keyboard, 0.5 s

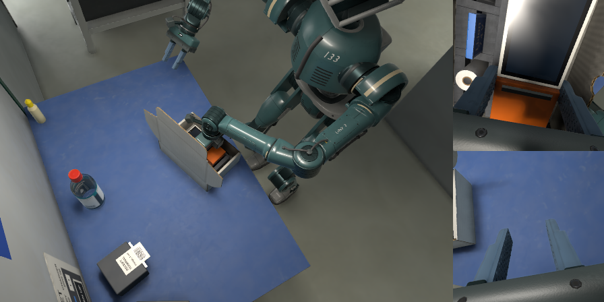R -116 953 845, -45 75 -49, -74 0 67, 40. L 31 1072 563, -5 100 4, 67 0 75, 67. Base. Camera 1136, 8 89 46, 100 -9 0

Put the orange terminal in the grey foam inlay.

L> d4 f8 s2 k3 l3 x10
